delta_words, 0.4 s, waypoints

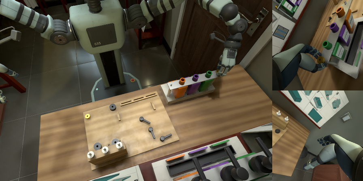R -419 396 273, 1 100 -1, -1 -1 -100, 81, tips 13 -10 103, 18 89 104, 3 90 105, -11 90 102. L 388 601 489, 0 100 0, 17 0 98, 25, tips 13 -20 104, 20 -58 105, 5 -57 104, -8 -34 51. Base. Camera 1536, -3 84 54, 100 3 0

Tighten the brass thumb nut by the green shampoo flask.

R right 1 down 1 near 2 tipaway 0 L near 2 ccw 52 open 3t500499500i500500501m500500501r500500505 B500500500
